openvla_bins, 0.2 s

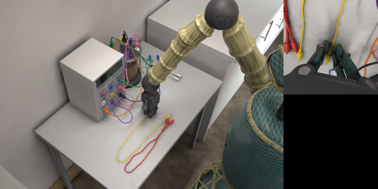R 44 90 1580, 1 62 78, -75 -51 41, 25. Base. Camera 1283, 2 -65 -76

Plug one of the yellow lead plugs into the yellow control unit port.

128 128 128 129 127 129 35 128 128 128
